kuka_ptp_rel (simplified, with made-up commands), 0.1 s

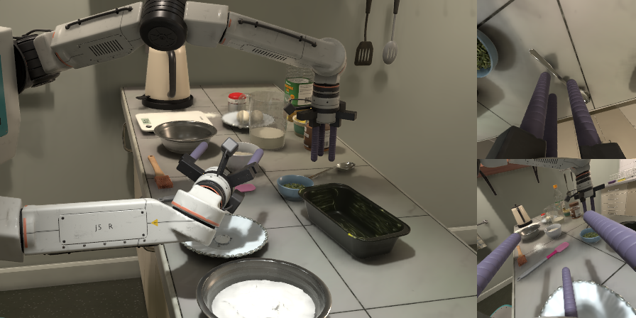R joints 72 13 106 59 138 73 -140, 669 183 135, -26 97 0, 84 23 50, 116. L joints 114 8 -44 50 64 -86 16, 736 541 58, 4 1 -100, -50 86 -1, 34. Torso joints 650. Camera 1198 -783 578, -44 82 -36, 88 48 4

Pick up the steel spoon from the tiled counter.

R: PTP_REL {A1 0.00, A2 -0.04, A3 -0.01, A4 -0.06, A5 -0.01, A6 0.03, A7 -0.02}
L: PTP_REL {A1 -0.40, A2 0.49, A3 0.32, A4 -1.34, A5 -0.82, A6 -0.73, A7 -2.91}
